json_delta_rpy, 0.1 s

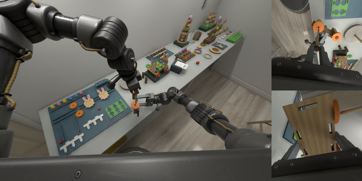R 488 -21 118, -8 100 0, -1 0 100, 99. L 430 -13 333, 8 -23 -97, 95 31 0, 17. Base. Camera 124 -3 750, 59 -2 -81, -3 -100 0

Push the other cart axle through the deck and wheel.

{"right": {"grip": 0.81}, "left": {"position": {"x": -0.5, "y": 1.7, "z": -1.3}, "grip": 0.08}}
